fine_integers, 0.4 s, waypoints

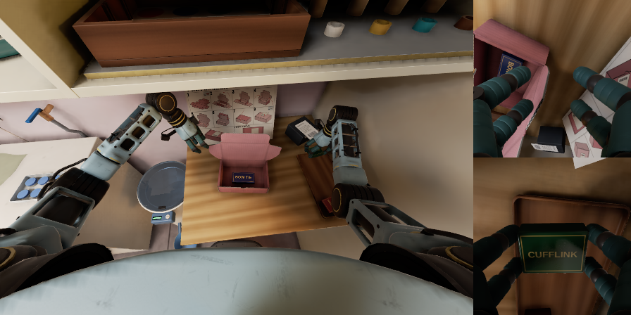R 539 -370 945, 1 0 -100, 26 -96 0, 56, tips 18 -36 131, 19 37 131, -19 37 131, -19 -36 131. L 509 145 1041, 0 -34 -94, 91 39 -14, 38, tips 19 27 131, 19 -27 131, -19 -27 131, -19 27 131. Base. Head 0 58. Camera 124 -1 1556, 53 0 -85, 0 -100 0
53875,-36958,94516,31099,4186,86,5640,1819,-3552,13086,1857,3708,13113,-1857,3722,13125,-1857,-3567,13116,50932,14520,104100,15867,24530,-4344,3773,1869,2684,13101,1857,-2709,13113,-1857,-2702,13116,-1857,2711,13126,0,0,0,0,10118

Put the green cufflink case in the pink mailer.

44231,-24923,97017,29097,11850,-3,4190,1819,-2526,12981,1857,2118,12911,-1857,2227,12924,-1857,-2349,12953,50913,14592,104104,15859,24522,-4346,3755,1869,2705,13105,1857,-2730,13142,-1857,-2685,13131,-1857,2732,13155,6,5,2,3,10118
